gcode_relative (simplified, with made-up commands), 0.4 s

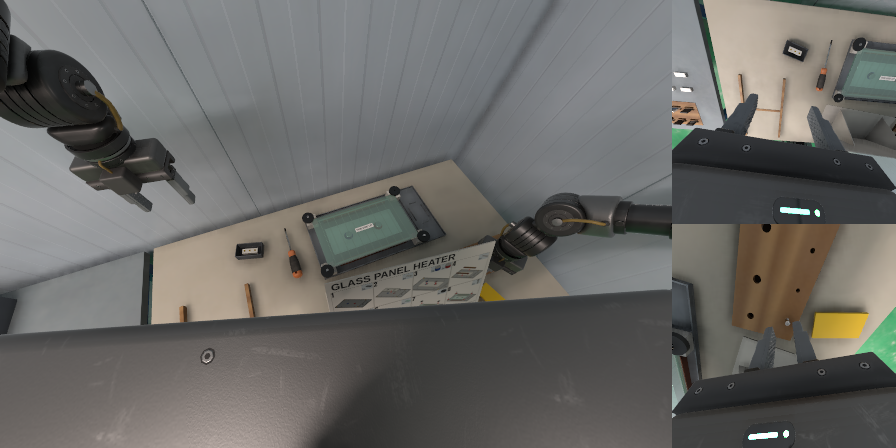R 320 -475 919, -1 0 -100, -67 -74 0, 25. L 388 303 1249, 0 0 -100, 16 -99 0, 70. Base. Camera 115 -5 1601, 49 -3 -87, -6 -100 0

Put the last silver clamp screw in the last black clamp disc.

T1 G91 G1 X-4.8 Y0.4 Z-17.2 A0.0 B0.0 C-0.6 S25.3
